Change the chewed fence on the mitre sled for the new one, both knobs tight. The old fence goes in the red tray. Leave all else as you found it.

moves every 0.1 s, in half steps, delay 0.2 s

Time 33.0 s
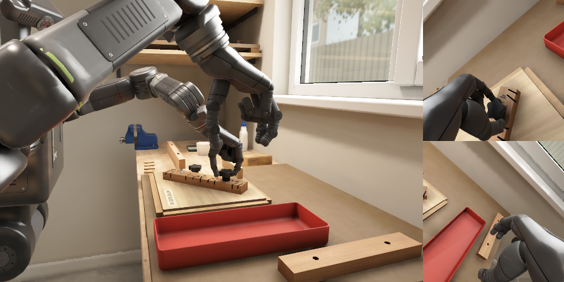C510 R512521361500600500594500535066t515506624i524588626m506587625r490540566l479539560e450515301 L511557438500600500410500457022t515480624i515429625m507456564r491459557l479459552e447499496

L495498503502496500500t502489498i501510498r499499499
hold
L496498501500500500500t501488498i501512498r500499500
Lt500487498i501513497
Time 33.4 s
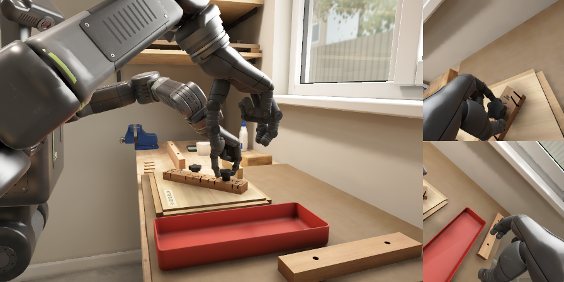C510 R513521361500600500594500535066t515506624i524588626m506587625r490540566l479539560e450514301 L511557438500600500415501448023t516480624i515429626m507455563r490457556l478458551e448501493

Lt500494499i500506499
Lt500501500i501500500r500501500
Li500499500
Lt500502500i500498500
Lt500502500i500498500
Lt500504500i500497500
Lt500504500i500494500m500501505r500500503l501502502
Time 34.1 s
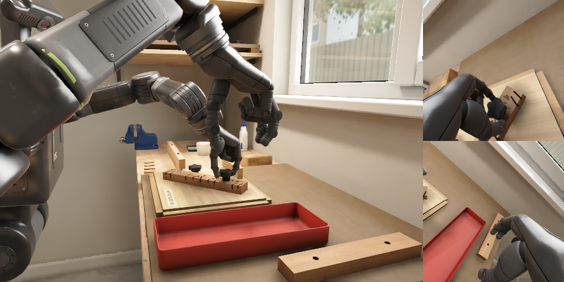C510 R512521361500600500594500535066t515506624i524588626m506587625r490540566l479539560e450514301 L511557438500600500415500448027t515482624i515426626m507455563r490458556l478458551e448501493

Li500495500m500502507r500501504l501503503
Lm500501509r500501507l501502506
Ll500501505
L489496496m500499504r500500504e502514502
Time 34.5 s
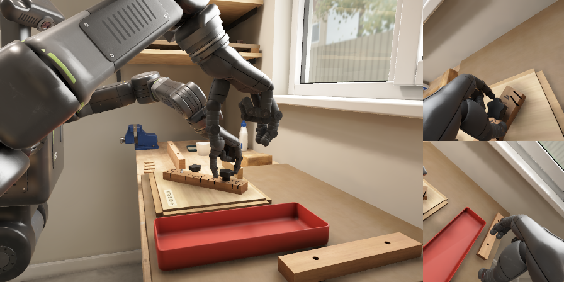C510 R512521361500600500594500535066t515506624i524588626m506587625r490540566l479539560e450514301 L511558438500600500415500448032t515486624i515421626m507457570r490459561l479461555e448501493

L477496491r500500502l500500502e506526501
L469496499500504500500r500500502e501518514
L465498516500510500500i500501500l500500502e494506530
L460496521500514500500i500506499
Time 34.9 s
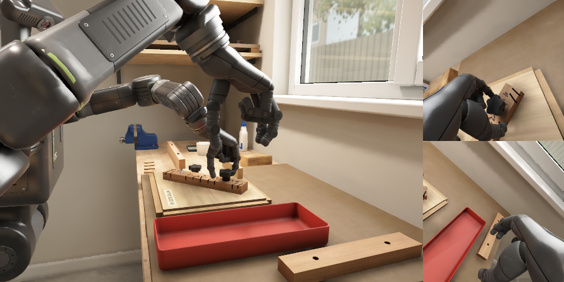C510 R513521361500600500594500535066t515506624i524588626m506587625r490540566l479539560e450515301 L508557437500600500414500448035t515486624i515416626m507456574r490459565l479461558e448504495

L456498516500516500500i500508499
L461498500500518500500i500509499
L468498486500518500500i500508500
L482496473500516500500
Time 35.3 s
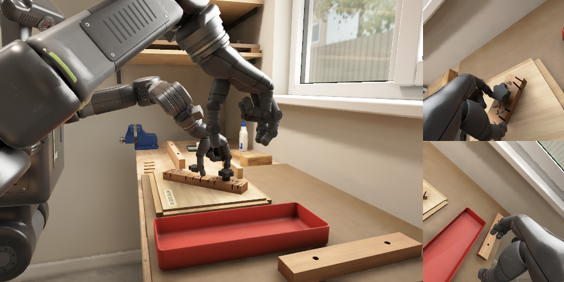C510 R512521362500600500594500535066t515506624i524588626m506587625r490540566l479539560e450514300 L501557440501600500409501458034t515486624i515418625m507456574r490459566l478461560e446504503

L493496467500516500500i501506500
L505498464500518500500
L517500466500518500500i502499500
L528500478498518500500i502495501
